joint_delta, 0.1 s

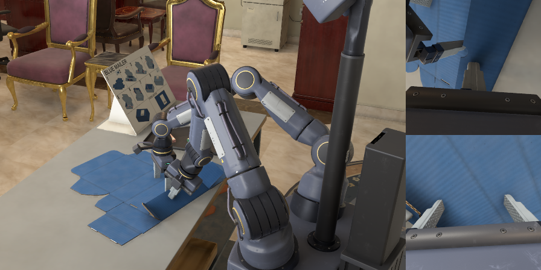R joints -10 67 13 65 -36 60 -22, 583 -27 15, 0 1 -100, 86 -51 0, 110. L joints -34 49 -11 113 -89 21 26, 486 30 37, 48 -1 -88, -87 -13 -48, 0. Torso joints 535. Base. Camera -439 1104 945, 54 -72 -44, -79 -61 2

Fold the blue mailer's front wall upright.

R501506497503497495499500 L507509495493493496498501 T499 B500500500
